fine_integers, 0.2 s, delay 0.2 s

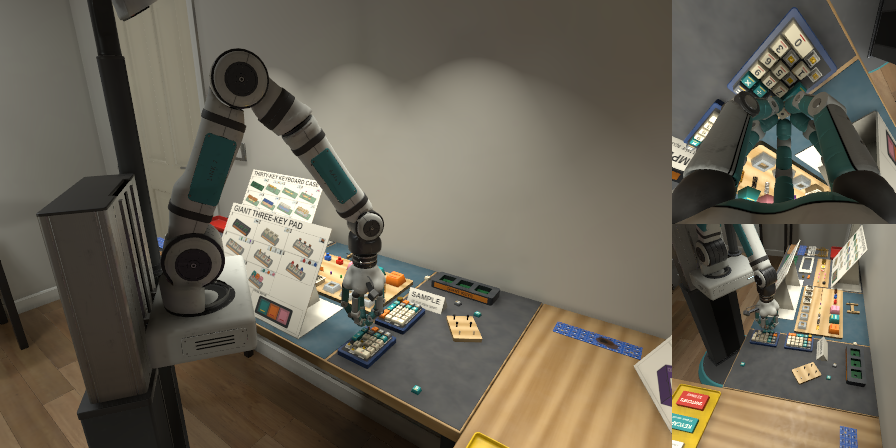R 435 11 76, -1 -1 -100, -46 89 0, 14, tips 0 -15 147, 14 -4 146, 9 13 146, -9 12 147, -14 -5 146. Base. Camera 135 -813 644, 26 90 -34, 96 -28 -2
43516,1103,7608,7406,-30367,120,1424,0,-1480,14666,1426,-447,14617,897,1252,14585,-897,1223,14651,-1432,-465,14567,0,0,0

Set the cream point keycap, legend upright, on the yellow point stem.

39460,-2918,6088,12958,-28012,204,1260,0,-1422,14573,1377,-440,14601,876,1213,14558,-868,1153,14561,-1461,-490,14546,5,-5,1
